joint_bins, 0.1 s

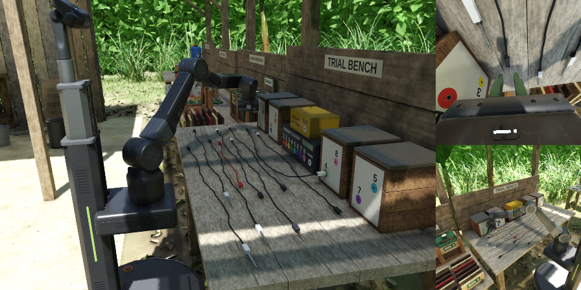R joints -43 55 41 17 65 -43, 606 513 66, 6 42 -90, -99 14 0, 23. Torso joints 325. Base. Camera 152 -1291 512, 15 94 -30, 99 -17 -3

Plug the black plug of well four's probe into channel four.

128 128 129 128 126 127 53 128 128 128 128
